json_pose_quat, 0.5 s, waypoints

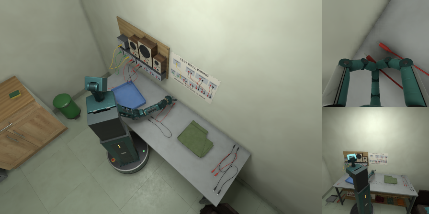R 195 -616 48, 32 -42 -85, -53 67 -53, 2, tips 0 -6 133, 9 5 137, -9 5 137. Base. Camera -752 -225 1620, 50 -15 -86, -29 -96 0
{"arm": {"position": [0.195, -0.616, 0.048], "rotation": [0.086, -0.314, 0.908, -0.262], "gripper": 0.002, "thumb": [0.000, -0.006, 0.133], "index": [0.009, 0.005, 0.137], "middle": [-0.009, 0.005, 0.137]}, "base": [0.000, 0.000, 0.000]}

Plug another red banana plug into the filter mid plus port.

{"arm": {"position": [0.153, -0.534, 0.105], "rotation": [0.031, -0.283, 0.904, -0.318], "gripper": 0.000, "thumb": [0.000, -0.001, 0.130], "index": [-0.004, -0.003, 0.126], "middle": [0.005, -0.003, 0.126]}}
